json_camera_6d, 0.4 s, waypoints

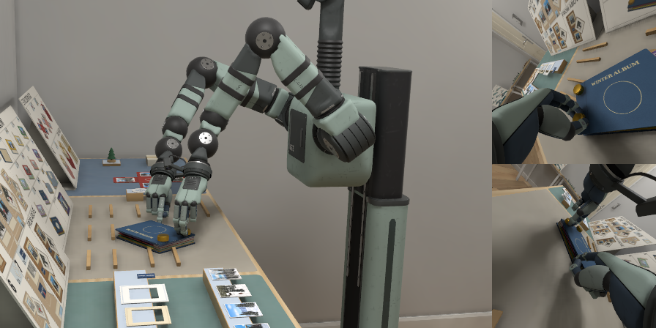R -209 141 1634, -6 100 1, -12 0 -99, 0, tips 28 66 79, 24 92 102, 5 34 54, -8 31 49. L -138 143 1486, -5 98 20, 18 -19 97, 10, tips 18 -29 103, 20 -51 105, 5 -53 106, -8 -35 47. Base. Camera 469, 3 -98 -19
{"right": {"position": [-0.209, 0.141, 1.634], "rotation": [0.991, 0.062, -0.122, -0.122, 0.005, -0.992], "gripper": 0.000, "thumb": [0.028, 0.066, 0.079], "index": [0.024, 0.092, 0.102], "middle": [0.005, 0.034, 0.054], "ring": [-0.008, 0.031, 0.049]}, "left": {"position": [-0.138, 0.143, 1.486], "rotation": [-0.982, -0.087, 0.166, 0.179, -0.189, 0.965], "gripper": 0.010, "thumb": [0.018, -0.029, 0.103], "index": [0.020, -0.051, 0.105], "middle": [0.005, -0.053, 0.106], "ring": [-0.008, -0.035, 0.047]}, "base": [0.000, 0.000, 0.000]}

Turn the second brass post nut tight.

{"right": {"position": [-0.209, 0.142, 1.635], "rotation": [0.990, 0.063, -0.123, -0.123, 0.008, -0.992], "gripper": 0.000, "thumb": [0.027, 0.067, 0.080], "index": [0.024, 0.093, 0.102], "middle": [0.005, 0.034, 0.054], "ring": [-0.008, 0.031, 0.049]}, "left": {"position": [-0.136, 0.146, 1.487], "rotation": [-0.985, -0.074, 0.153, 0.165, -0.195, 0.967], "gripper": 0.000, "thumb": [0.015, -0.045, 0.097], "index": [0.018, -0.042, 0.101], "middle": [0.005, -0.042, 0.100], "ring": [-0.008, -0.036, 0.047]}, "base": [0.000, 0.000, -0.001]}
